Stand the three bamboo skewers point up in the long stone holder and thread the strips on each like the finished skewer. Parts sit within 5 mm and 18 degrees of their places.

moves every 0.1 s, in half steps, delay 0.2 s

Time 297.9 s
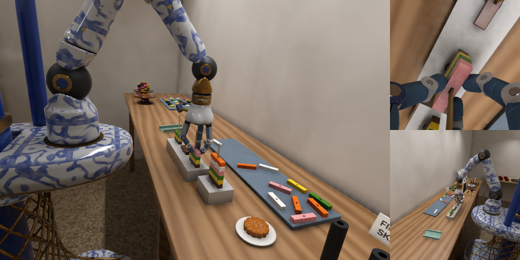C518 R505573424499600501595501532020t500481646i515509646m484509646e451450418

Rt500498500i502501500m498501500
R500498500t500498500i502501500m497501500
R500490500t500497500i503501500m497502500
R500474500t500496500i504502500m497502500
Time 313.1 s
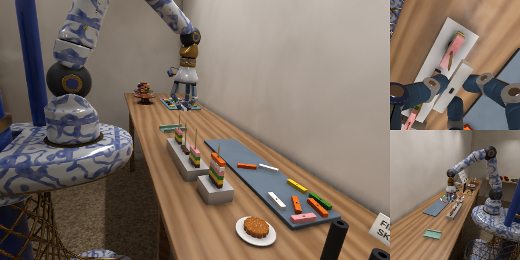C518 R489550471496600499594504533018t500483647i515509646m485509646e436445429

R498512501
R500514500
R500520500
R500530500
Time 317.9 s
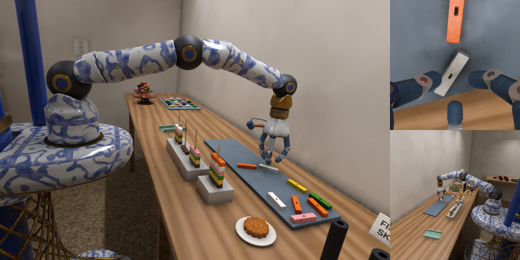C518 R570584436500600500548500588034t500475647i522512646m479512647e493501422

R500524500
R500512500
hold
hold
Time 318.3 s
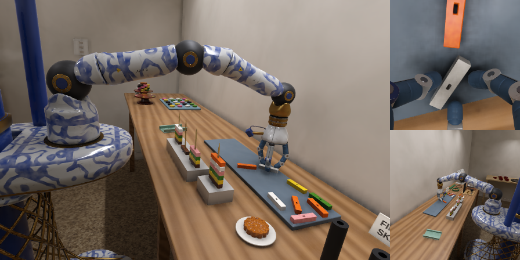C518 R571590436500600500548500588034t500475647i522512646m479512647e493504422

hold
Rt500505500i496498500m504497500
hold
Rt500505500m505497500
Rt500504500i496498500m504498500
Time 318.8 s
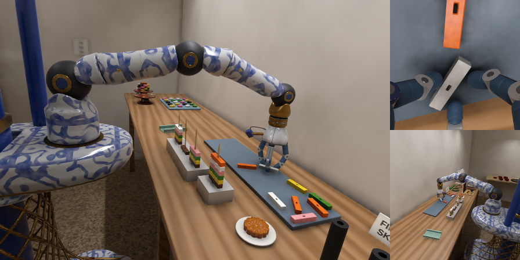C518 R571590436500600500548500588028t500479647i519511646m481511647e493504423

Rt500501499i499500499m502499499
Rt500503499i496498499m504498498
R499490498
R497472499t500504499m503498499
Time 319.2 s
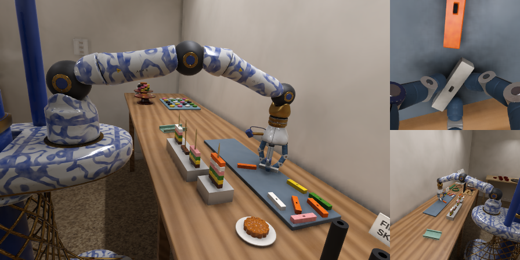C518 R571590436500600500548500588022t500481646i517510646m484509646e493504423

R484450497501506502500i498498499
R460434492501514502500
R435426488500522500500m502497499
R417422485498530501500
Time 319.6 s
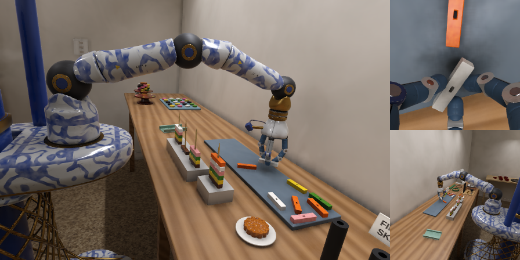C518 R565578435500600500554500584019t500482646i515509646m485509646e490493422

R410424483499532503500
R406424483499534503500
R405426481499534503500
R404430483499534504500
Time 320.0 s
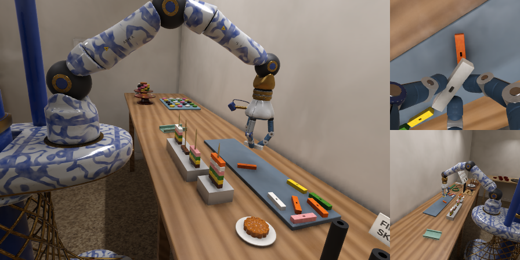C518 R548564431500600499571500571019t500482646i515509646m485508646e474468420

R399440483499534504500
R395454482499534504500
R393468481499532504500
R399484481499530504500
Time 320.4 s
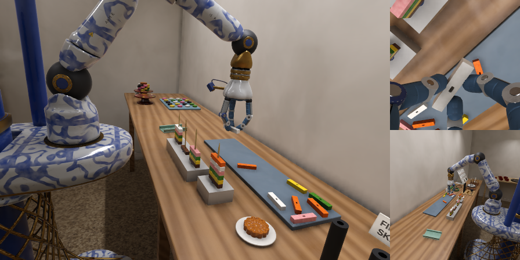C518 R524550427499600499588501548019t500482646i515509646m485508646e455452419

R417496485499524504500
R442500490499516503500
R466500494499510503500
R487500498i499497499m501498499
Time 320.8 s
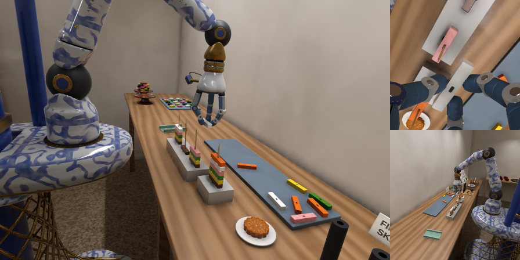C518 R508549424498600499594502534019t500482646i515509646m485508646e440445417

hold
hold
hold
R492502503
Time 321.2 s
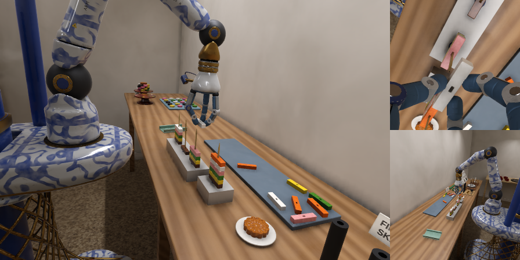C518 R507549424497600499594503533019t500482646i515508645m485508646e439445417

R487504504501498502500
R489508504
R496512501
R500514500
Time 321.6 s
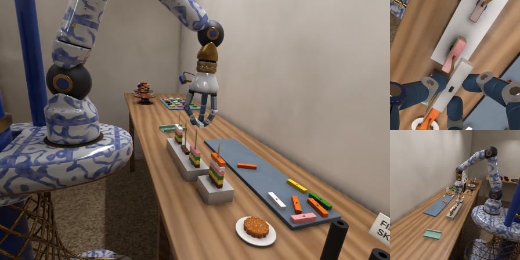C518 R505550424496600499594504534019t500482646i515508645m485508646e439445417

R500514500
R499520498
R499532498
R500552500
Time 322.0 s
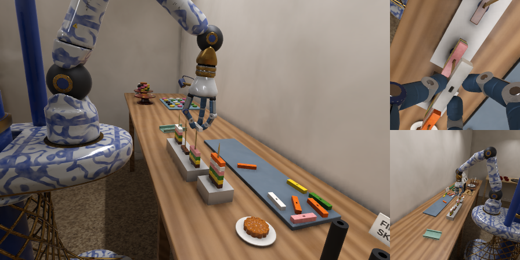C518 R505554424496600499594504534019t500482646i515508645m485508646e441445417

R500566500
R500560500
R499544498
R499522498
